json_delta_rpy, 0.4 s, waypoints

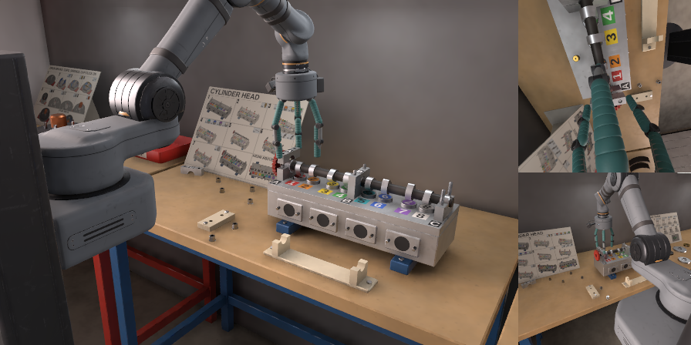R 640 -48 1010, 1 -6 -100, -85 -52 2, 93. Base. Camera -317 -642 1359, 75 56 -34, 60 -80 0

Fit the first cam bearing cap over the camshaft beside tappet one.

{"arm": {"position": {"x": -0.2, "y": -0.9, "z": -11.4}, "rotation": {"roll": -0.1, "pitch": 0.0, "yaw": 0.1}, "grip": 0.64}}
